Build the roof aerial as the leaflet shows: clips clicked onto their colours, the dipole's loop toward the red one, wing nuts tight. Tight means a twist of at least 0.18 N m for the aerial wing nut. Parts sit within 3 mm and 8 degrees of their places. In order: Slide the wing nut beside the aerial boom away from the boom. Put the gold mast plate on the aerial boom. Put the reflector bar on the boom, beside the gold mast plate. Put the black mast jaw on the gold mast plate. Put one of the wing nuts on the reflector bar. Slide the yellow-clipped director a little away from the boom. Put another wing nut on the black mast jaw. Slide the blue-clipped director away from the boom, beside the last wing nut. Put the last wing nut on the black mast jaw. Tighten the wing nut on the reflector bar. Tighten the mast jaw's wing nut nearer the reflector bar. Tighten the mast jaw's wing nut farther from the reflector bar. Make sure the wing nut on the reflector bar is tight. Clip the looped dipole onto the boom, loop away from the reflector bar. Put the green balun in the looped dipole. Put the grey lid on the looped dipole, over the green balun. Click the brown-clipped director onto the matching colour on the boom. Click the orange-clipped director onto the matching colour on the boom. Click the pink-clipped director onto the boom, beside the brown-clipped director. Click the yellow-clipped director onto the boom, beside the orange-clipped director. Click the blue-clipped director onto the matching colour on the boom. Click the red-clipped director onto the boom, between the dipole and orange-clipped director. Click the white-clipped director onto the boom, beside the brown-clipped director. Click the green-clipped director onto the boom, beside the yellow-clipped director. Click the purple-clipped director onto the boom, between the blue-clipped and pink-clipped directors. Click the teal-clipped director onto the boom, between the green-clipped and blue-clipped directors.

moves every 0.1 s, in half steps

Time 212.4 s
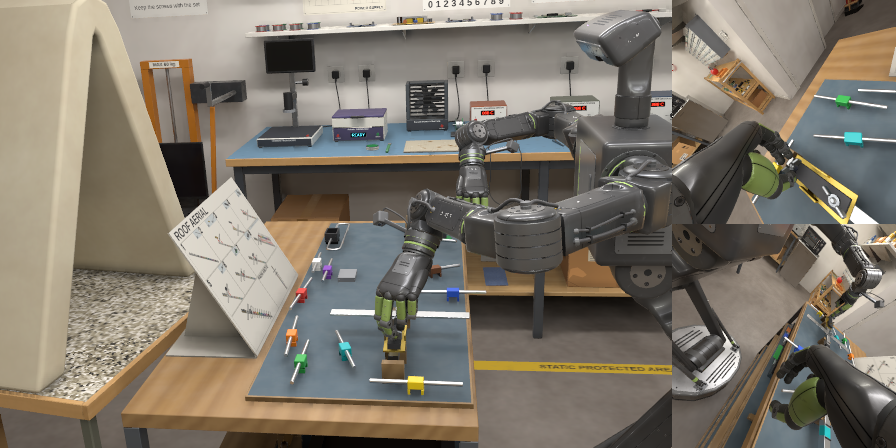C518 R582640664499600500486500401032t515523624i524571625m507571626r490540566l479539559e647592724 L519646540499600502561499579016t515469625i523438625m506438625r491460566l478461560e565589489

L501508498497508500500e500486500
L500504494498584499500e545488443
L502500491498614499500
L501498493498618499500
L498498496500612500500
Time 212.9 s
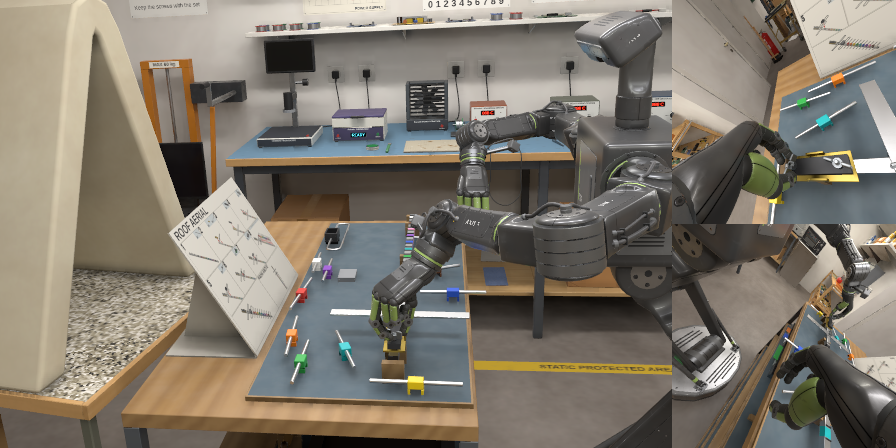C518 R582640664499600500485499401032t515523624i524571625m507571626r490540566l479539559e648592724 L519647539499600500595501530016t515469625i523438625m506438625r491460566l478461560e576587477

Re497502500 L496498499500606500500e569500446
L497498500500594500500
L499498502502582501500
L500498500503576500500t499499499
L500498500500572500500i501501500
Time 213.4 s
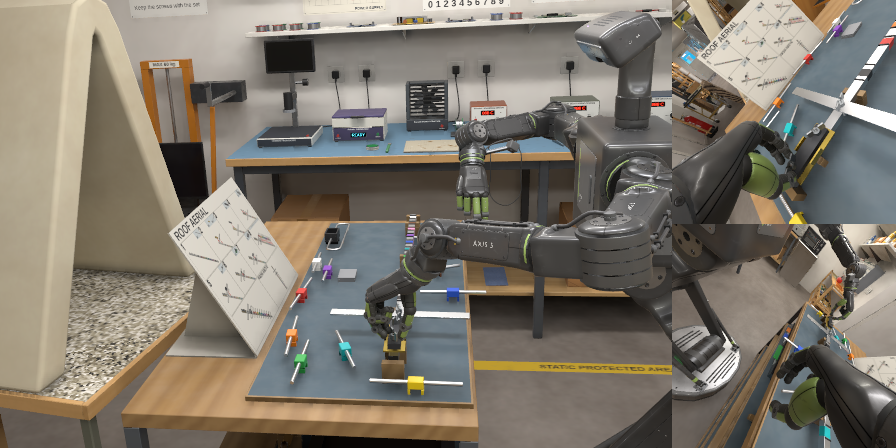C518 R582640664499600500486500401032t515523624i524571625m507571626r490540566l479539559e647592724 L518647539500600500582500442017t515469624i523437625m506438625r491460566l478461560e588588468

L499498502502572501500
L499498502502572501500
L500498503500574500500e474500517
L502498504500580500500i500502500
L502498504500586500500
